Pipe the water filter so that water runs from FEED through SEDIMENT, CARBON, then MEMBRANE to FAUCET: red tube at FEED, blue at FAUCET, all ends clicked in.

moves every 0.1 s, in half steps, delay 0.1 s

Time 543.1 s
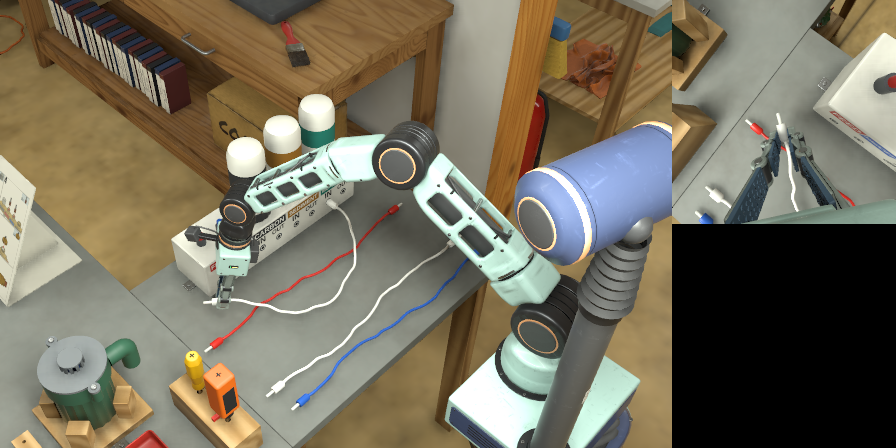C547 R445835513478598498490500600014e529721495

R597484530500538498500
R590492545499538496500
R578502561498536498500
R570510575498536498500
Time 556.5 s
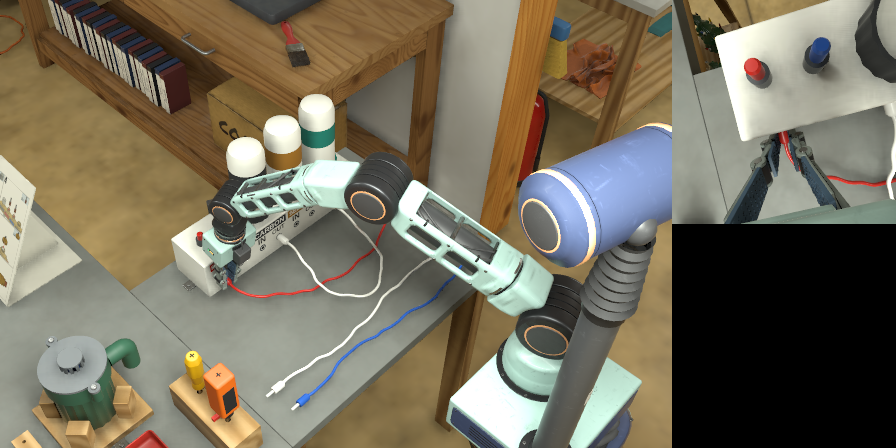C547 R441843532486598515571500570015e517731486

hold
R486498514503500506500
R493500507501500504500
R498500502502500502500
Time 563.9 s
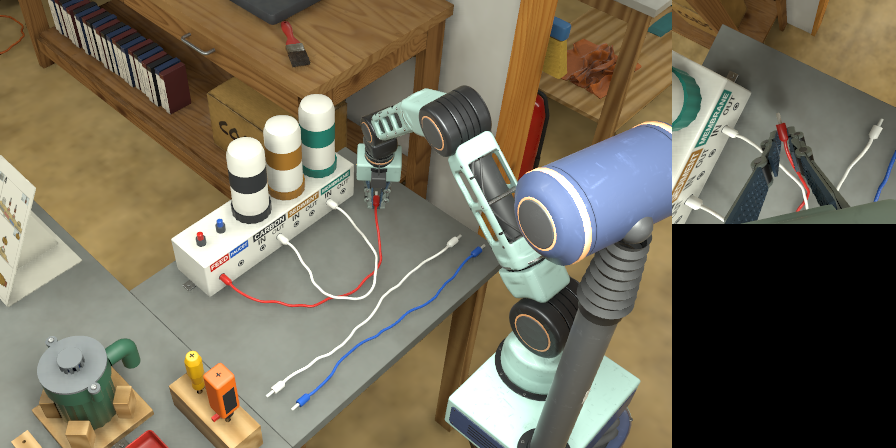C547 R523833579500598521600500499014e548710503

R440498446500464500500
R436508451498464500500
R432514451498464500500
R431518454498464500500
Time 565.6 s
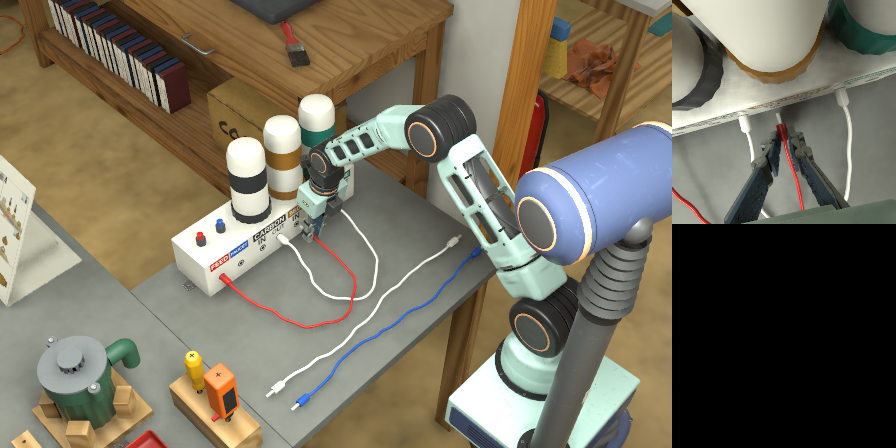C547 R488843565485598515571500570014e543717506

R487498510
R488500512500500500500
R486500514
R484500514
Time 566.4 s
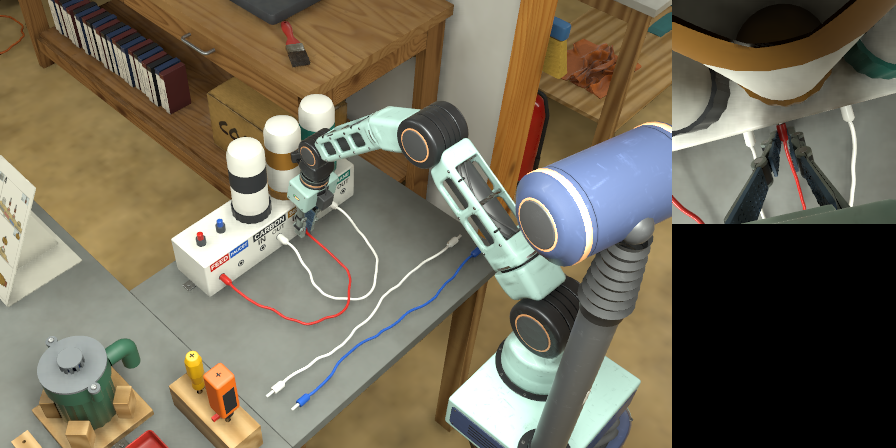C547 R483843569486598514571500571014e540722509

R468498531
hold
hold
R486498514507500503500
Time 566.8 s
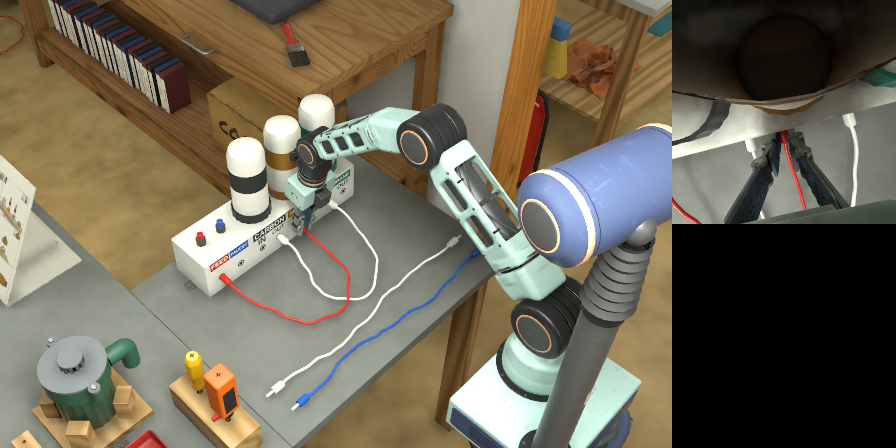C547 R482843571486598514571501571014e540724510

R493496507504500501500
R498498502
R502498498
hold
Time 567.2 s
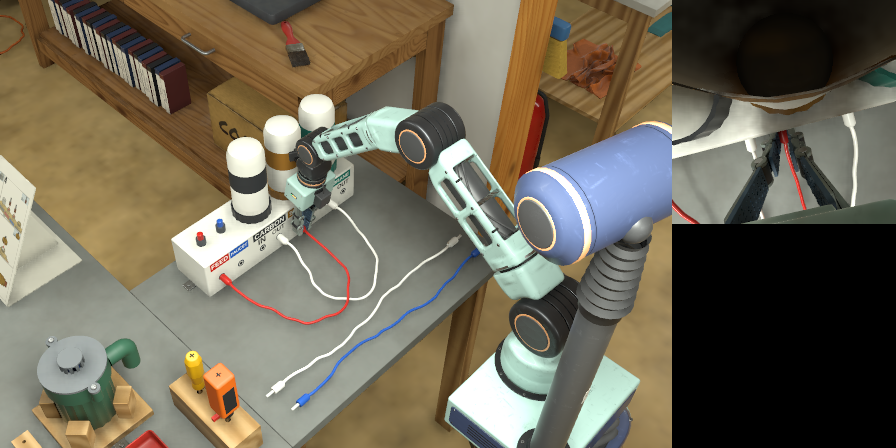C547 R482843571486598515571500571014e540723509

hold
R502498498500500500522
hold
hold
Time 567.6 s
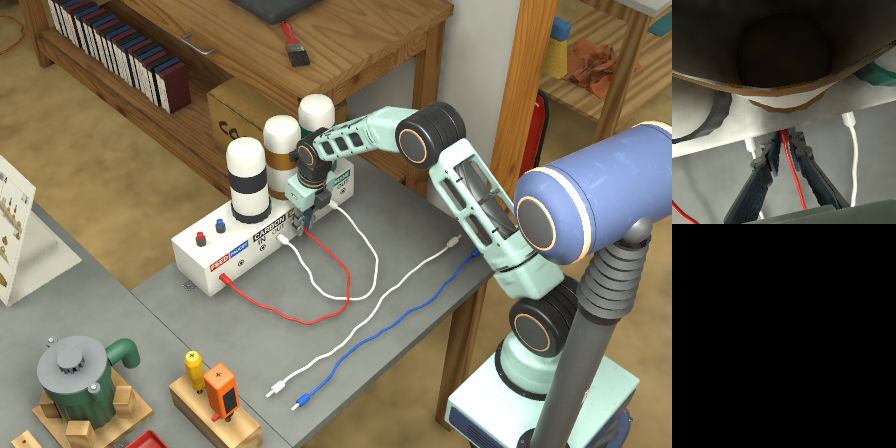C547 R482843570486598515571500571020e540722509

R500500500
R500498500
R503488495500504500500
R511474490500508500500
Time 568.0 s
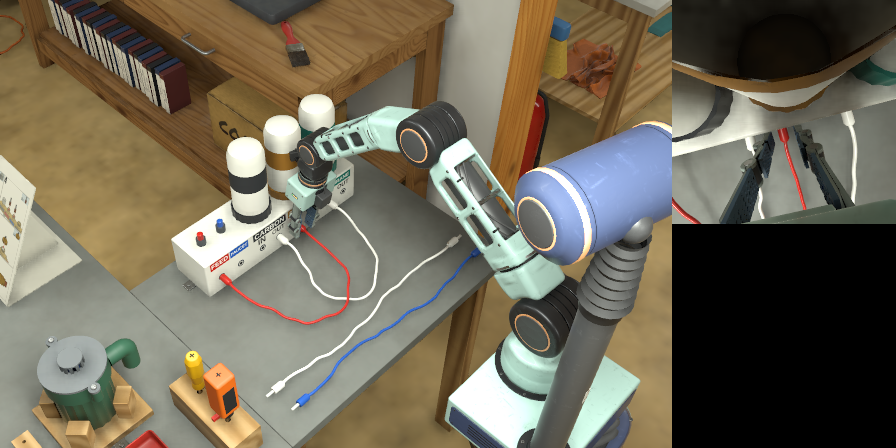C547 R482842570486598515571500570036e540722508

R522456487500516500500
R534448487500524500500
R549458489500530500500
R562474493498532500500
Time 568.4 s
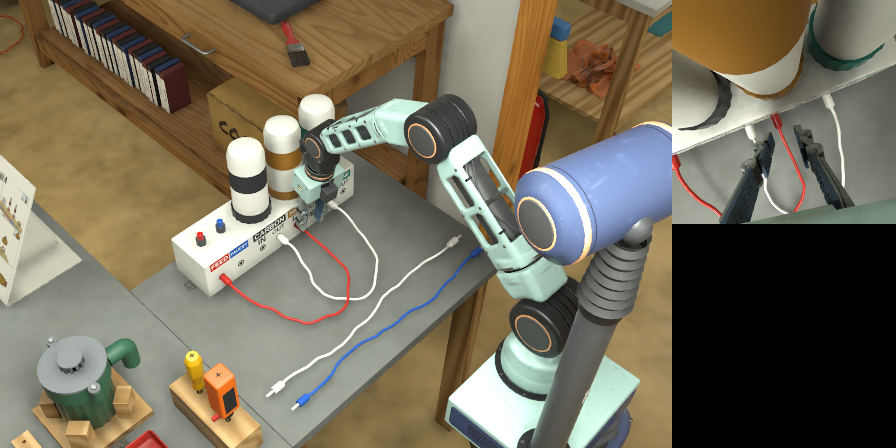C547 R488833568487598517580500560036e543714503

R570486498498534500500
R575492501500538500500
R573494501500536498500
R573494501500536498500
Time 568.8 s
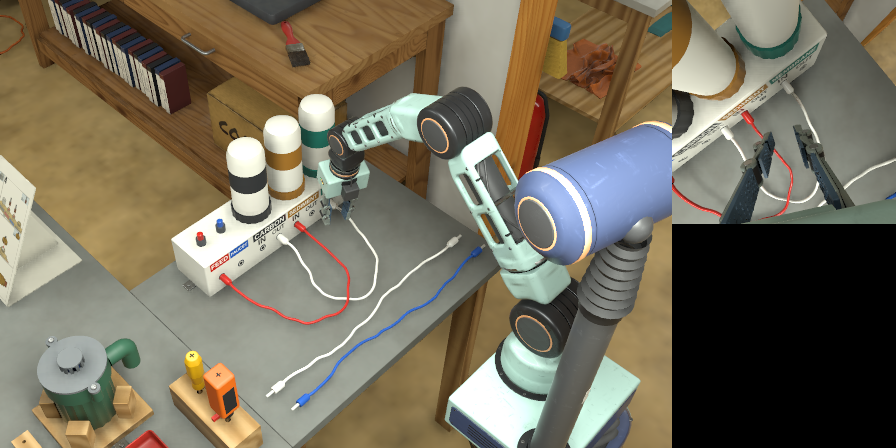C547 R503830567492598520593500536036e547706497

R573496501500536500500
R573500499500536500500
R573504501498536498500
R571506502498536498500
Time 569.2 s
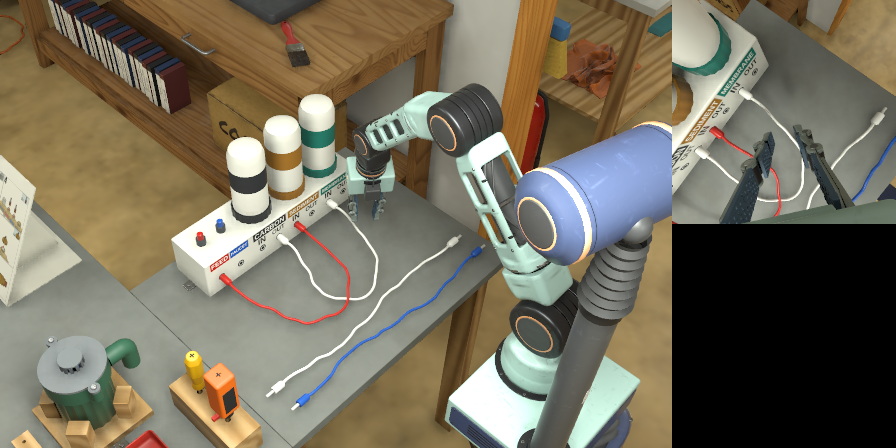C547 R520829567497598521600501509036e550702494

R573506501500536500500
R573506499500536500500e514492498
R575508499500536498500e512494502
R573508501500536498500e508496503
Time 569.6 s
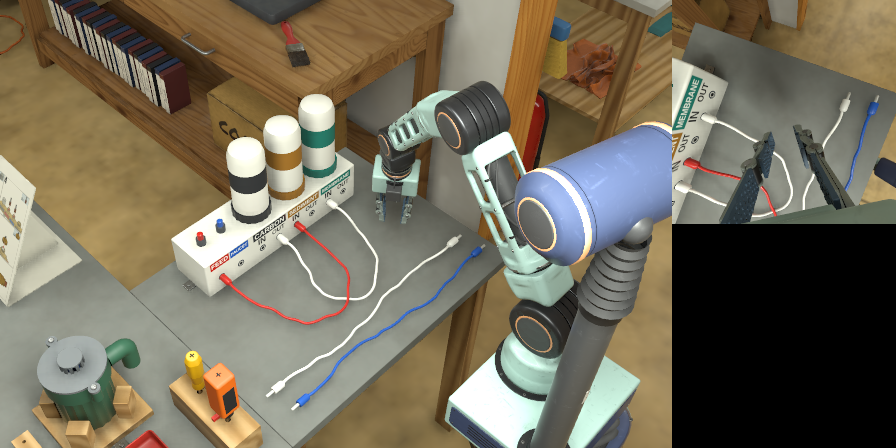C547 R536831567503598521598501481036e553700493

R571508502500536500500e505500503
R573512501500536500500e505502505
R573516499500536498500
R571516500500534498500
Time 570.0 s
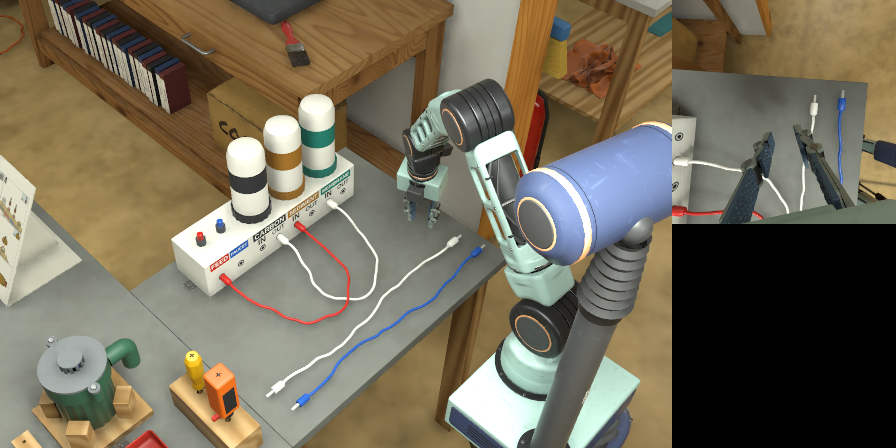C547 R552833567509598519589501455036e555700494

R567518500500534500500
R563516501500532500500
R547512501500524500500
R528508500500514500500
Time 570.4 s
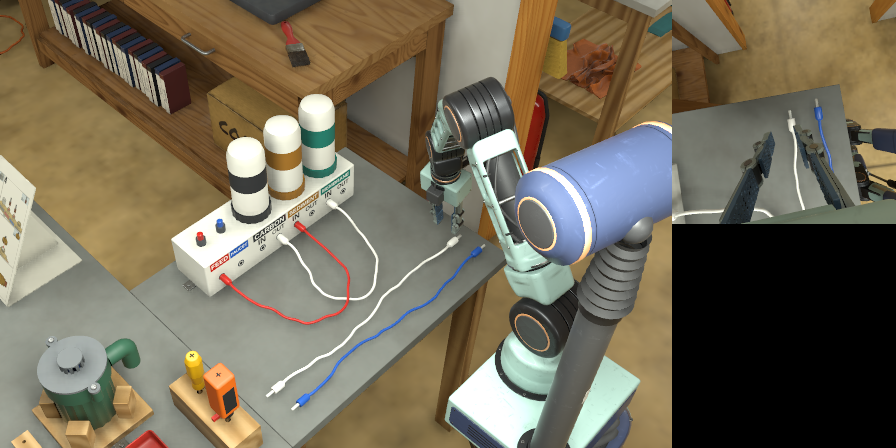C547 R566837567513598516575501434036e556702498

R512504498500506498500
hold
R500500500500500500500
hold
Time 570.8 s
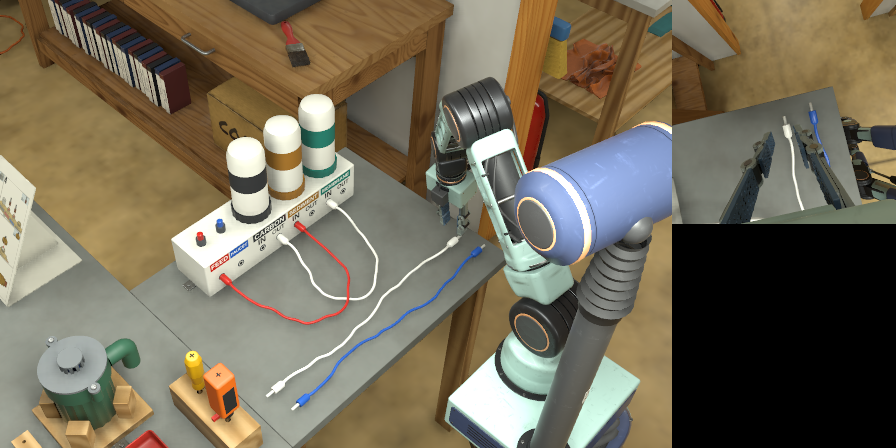C547 R568837567514598515572500431036e556702499

hold
R497512496500502500500
R495528493
R495544491500504500500
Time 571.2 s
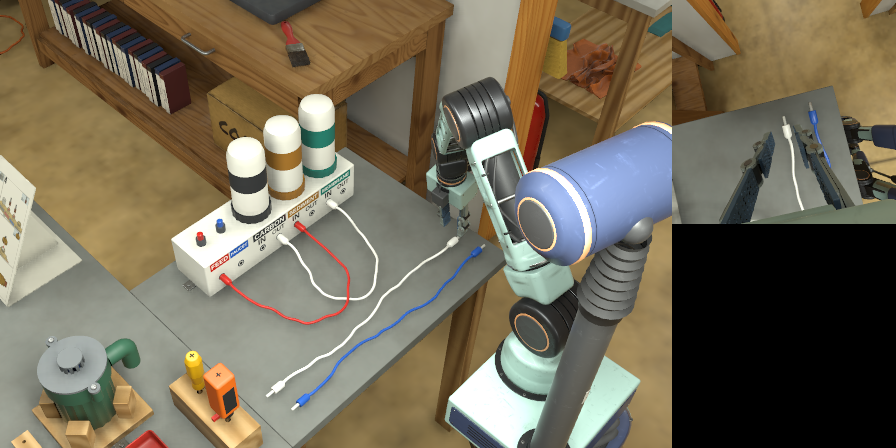C547 R568839566514598515572500430036e556703499

R497552490500504500500
R499546494
R500536498
R498520500
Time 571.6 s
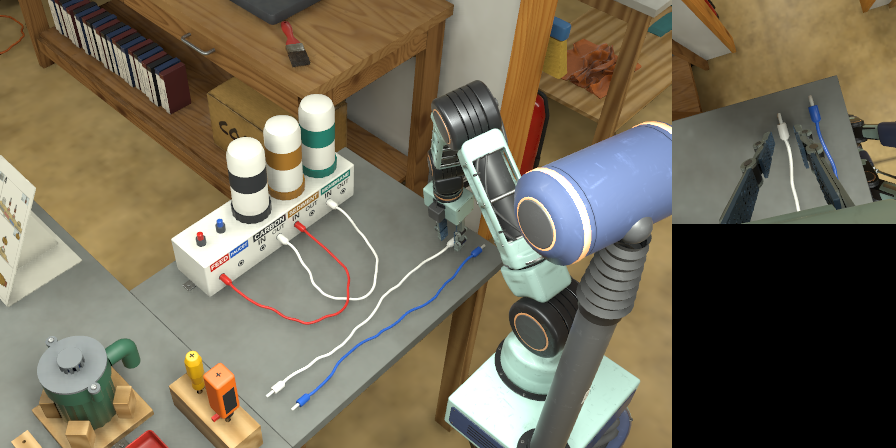C547 R568849565515598515570500429036e553708504

R500510500
R500504500
hold
hold
R500504500500500500464
